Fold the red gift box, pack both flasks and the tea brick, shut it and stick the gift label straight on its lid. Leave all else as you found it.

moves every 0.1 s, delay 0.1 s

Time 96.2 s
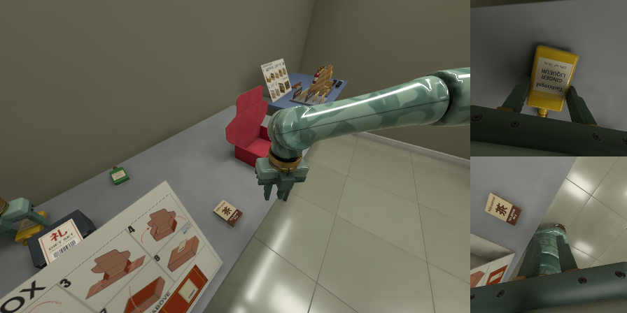C540 R526595315500600500599500511026e592518298 L328634312492599511581500559057e365552247

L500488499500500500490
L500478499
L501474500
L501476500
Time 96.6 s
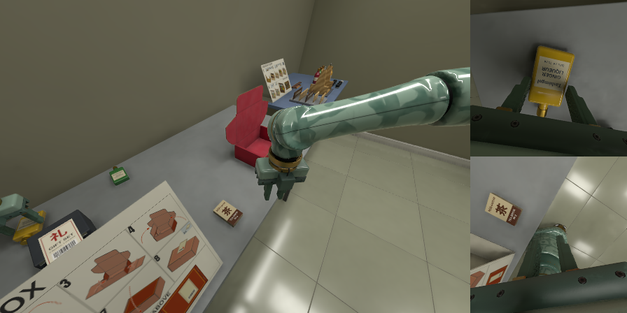C540 R526595315500600500599500511026e592518298 L328627312492599512581500559058e364550245

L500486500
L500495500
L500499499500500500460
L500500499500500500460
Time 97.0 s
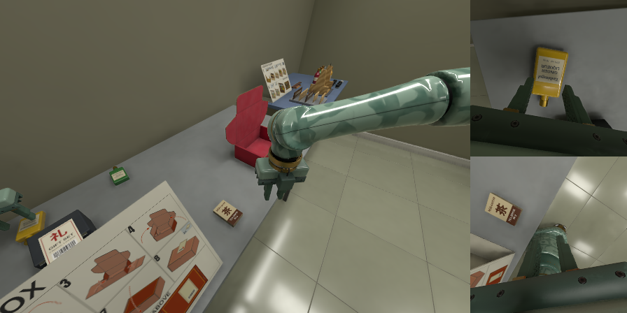C540 R526595315500600500599500511026e592518298 L328622312492599511581500559047e364548243

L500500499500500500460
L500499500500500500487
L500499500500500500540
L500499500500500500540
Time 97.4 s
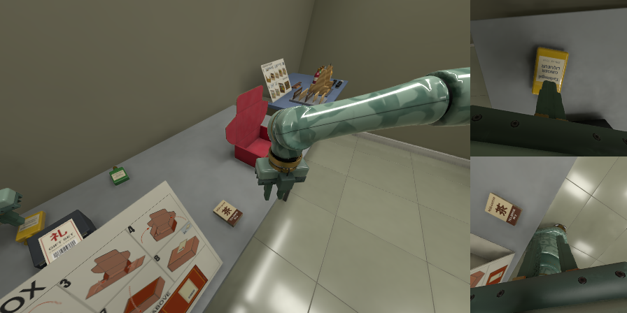C540 R526595315500600500599500511026e592518298 L328622312492599511581500559000e363548243

L500500499500500500540
L501500499500500500540
L500500499500500500540
L500499500500500500518
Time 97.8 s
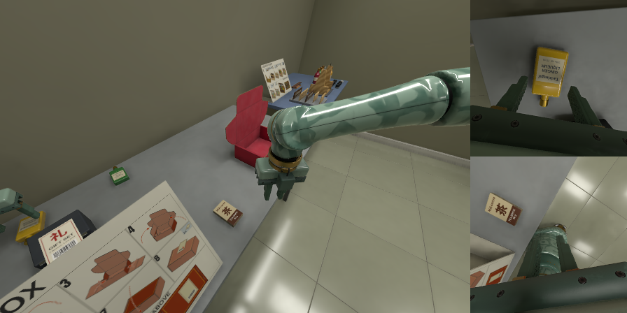C540 R526595315500600500599500511026e592518298 L328622312492599511581500559078e363548243

hold
hold
L500503499500499500500
L500517500500496500500
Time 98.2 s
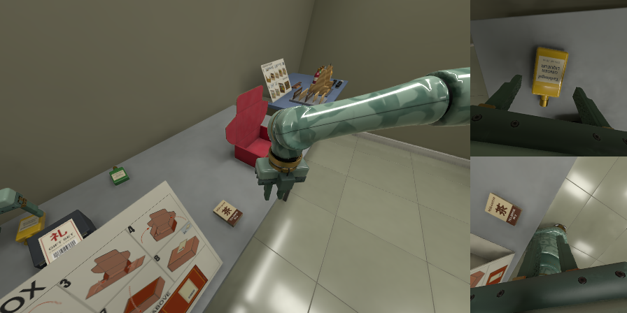C540 R526595315500600500599500511026e592518298 L328622312492599511581500559084e364548243

L501528500500495500500
L501525500500497500500
L500516499
L500506499
